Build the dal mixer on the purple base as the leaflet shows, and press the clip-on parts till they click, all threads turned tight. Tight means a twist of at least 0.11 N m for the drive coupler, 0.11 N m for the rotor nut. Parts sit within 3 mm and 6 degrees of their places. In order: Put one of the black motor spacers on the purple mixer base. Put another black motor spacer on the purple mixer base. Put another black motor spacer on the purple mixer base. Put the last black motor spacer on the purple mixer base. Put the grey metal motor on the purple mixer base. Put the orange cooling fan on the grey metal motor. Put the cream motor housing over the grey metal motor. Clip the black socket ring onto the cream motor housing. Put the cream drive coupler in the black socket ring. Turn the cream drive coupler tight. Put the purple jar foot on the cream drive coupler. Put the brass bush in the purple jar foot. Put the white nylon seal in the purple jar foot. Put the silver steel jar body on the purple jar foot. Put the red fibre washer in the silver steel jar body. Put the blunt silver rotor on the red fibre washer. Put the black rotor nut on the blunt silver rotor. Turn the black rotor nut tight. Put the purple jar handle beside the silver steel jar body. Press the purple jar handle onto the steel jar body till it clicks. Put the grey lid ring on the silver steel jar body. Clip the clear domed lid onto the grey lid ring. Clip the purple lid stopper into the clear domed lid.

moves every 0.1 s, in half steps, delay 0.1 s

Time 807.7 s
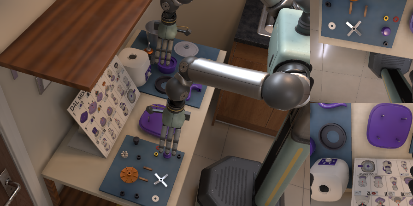C548 R524735539501600500478500402126t500425645i523574647m500574647r477574647e588652581 L527748438501600500522500598126t500576645i523426647m500426647r477426647e590652402

R518498506t500502500i500498500m500498500r500498500
R536500511t500506500i500494500m500494500r500494500
R567512523t500509500i500491500m500491500r500491500
R597524532t500510500i500490500m500490500r500490500
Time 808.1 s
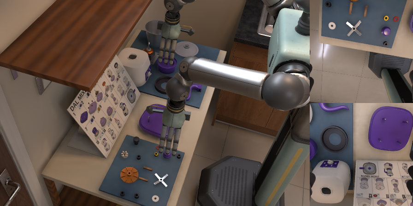C548 R529736541501600500478500402123t500429645i523569647m500569647r477569647e589651584 L527748438501600500522500598126t500576645i523426647m500426647r477426647e590652402

R615530535t500510500i500490500m500490500r500490500e532502594
R622532535t500508499i500490499m500490499r500490499e535504586
R621534537t500506499i500489499m500489499r500489499e535508579
R616538543t500506500i500496500m500496500r500496500
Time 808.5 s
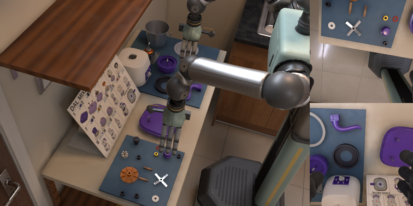C548 R553742548500600500478500402098t500440645i523556647m500556647r477556647e596651605 L527748438501600500522500598126t500576645i523426647m500426647r477426647e590652402

R591542569t500507500i500496500m500496500r500496500
R555544595t500508500i500496500m500496500r500496500
R515542614t500505501i500493500m500493500r500493500e543534575
R485540622t500498499i500499500m500499500r500499500e539534562
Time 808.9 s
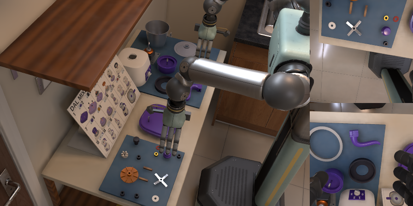C548 R569753568500600500478500402084t500447645i523549646m500549646r477549646e608658628 L527748438501600500522500598126t500576645i523426647m500426647r477426647e590652402

R470536621t500500499i500500501m500500501r500500501e533536553
R466536621t500501499i500499500m500499500r500499500e530536548
R466536621t500516500i500492500m500492500r500492500e527536541
R467536619t500502500i500500499m500500499r500500499e520532531
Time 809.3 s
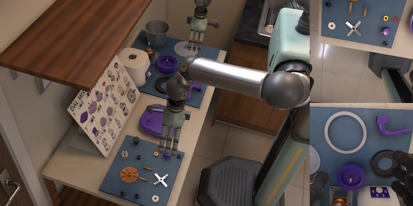C548 R561761593501600499478499402079t500449645i523547647m500547647r477547647e616666639 L527748438501600500522500598126t500576645i523426647m500426647r477426647e590652402

R468536622i500502500m500502500r500502500e514532525
R467534619t500496500e509526519
R467534616i500502500m500502500r500502500
R467534616
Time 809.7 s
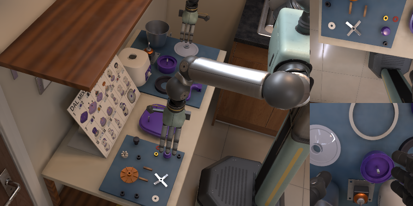C548 R553769620501600499478499402081t500450645i523548647m500548647r477548647e619672644 L527748438500600500522500598126t500576645i523426647m500426647r477426647e590652402

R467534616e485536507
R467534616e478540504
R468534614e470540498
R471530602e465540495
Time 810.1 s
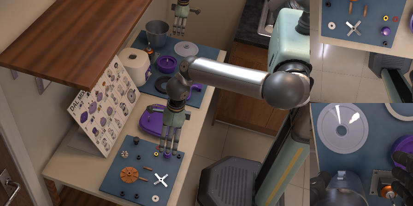C548 R546776642501600499478499402081t500450645i523549646m500549646r477549646e617678645 L527748438501600500522500598126t500576645i523426647m500426647r477426647e590652402

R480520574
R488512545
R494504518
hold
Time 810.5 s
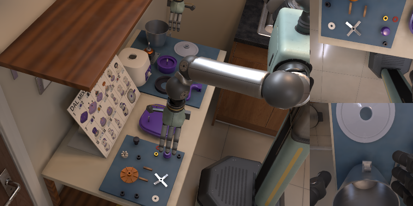C548 R542781657500600499478499402081t500450645i523549646m500549646r477549646e612685644 L527748438501600500522500598126t500576645i523426647m500426647r477426647e590652402

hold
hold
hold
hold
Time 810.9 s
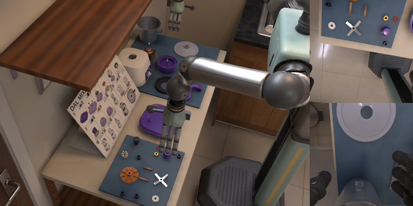C548 R541781657500600500478500402081t500450645i523549646m500549646r477549646e611685644 L527748438501600500522500598126t500576645i523426647m500426647r477426647e590652402

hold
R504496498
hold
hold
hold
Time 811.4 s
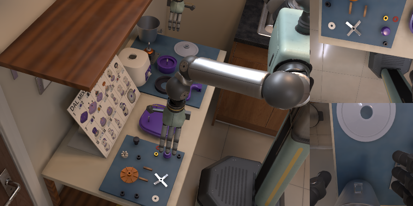C548 R542780657500600500478500402081t500450645i523549646m500549646r477549646e612684645 L527748438501600500522500598126t500576645i523426647m500426647r477426647e590652402

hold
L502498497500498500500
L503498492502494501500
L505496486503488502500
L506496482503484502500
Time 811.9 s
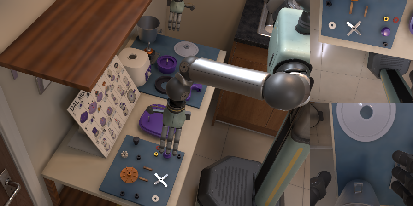C548 R542781657500600500478500402081t500450645i523549646m500549646r477549646e612684645 L528748437500600501517499598126t500576645i523426647m500426647r477426647e591653400

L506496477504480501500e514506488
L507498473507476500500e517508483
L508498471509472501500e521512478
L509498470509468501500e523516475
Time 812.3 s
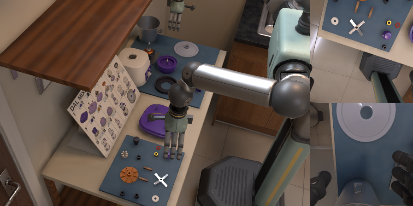C548 R542780657500600500478500402081t500450645i523549646m500549646r477549646e612684645 L528747432499600506499494600126t500576645i523426647m500426647r477426647e596655395

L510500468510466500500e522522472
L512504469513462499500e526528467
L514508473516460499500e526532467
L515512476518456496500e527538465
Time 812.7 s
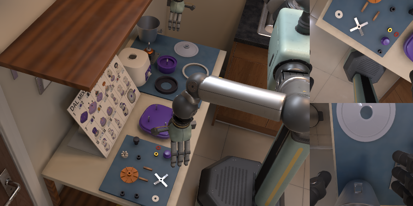C548 R542780657500600500478500402081t500450645i523549646m500549646r477549646e612685645 L531749425496599515472485595126t500576645i523426647m500426647r477426647e603661388

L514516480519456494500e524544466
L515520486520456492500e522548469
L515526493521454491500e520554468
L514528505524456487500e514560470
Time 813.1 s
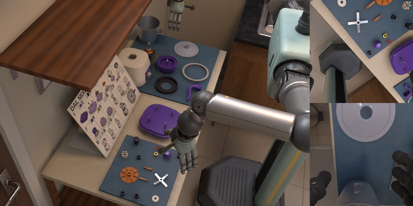C548 R542780657500600500478500402081t500450645i523549646m500549646r477549646e612685644 L533752423495596526445475579126t500576645i523426647m500426647r477426647e608669382

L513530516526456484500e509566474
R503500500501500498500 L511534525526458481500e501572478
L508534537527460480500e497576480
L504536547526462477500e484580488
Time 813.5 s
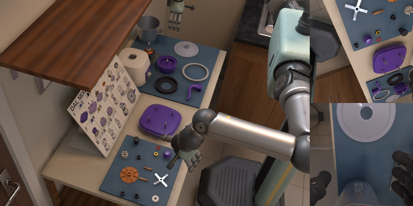C548 R542780657501600500478500402081t500450645i523549646m500549646r477549646e611685644 L535760427495590543419471552126t500576645i523426647m500426647r477426647e611683376

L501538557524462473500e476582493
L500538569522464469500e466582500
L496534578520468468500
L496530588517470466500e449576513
